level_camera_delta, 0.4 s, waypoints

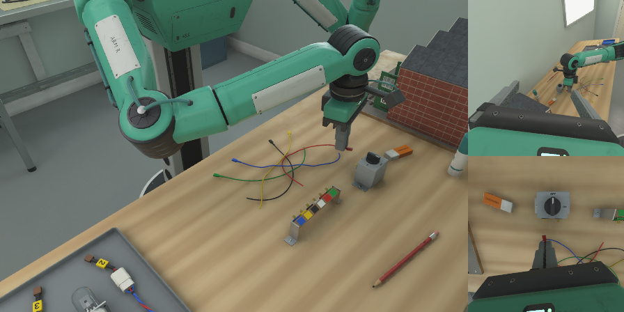R 214 471 600, 7 100 1, -58 5 -81, 3. L 343 174 833, -11 28 -95, -88 42 22, 110. Camera 1377, -2 64 77, 100 3 0

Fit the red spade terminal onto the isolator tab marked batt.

R506499499506518516498 L500500500500500500500
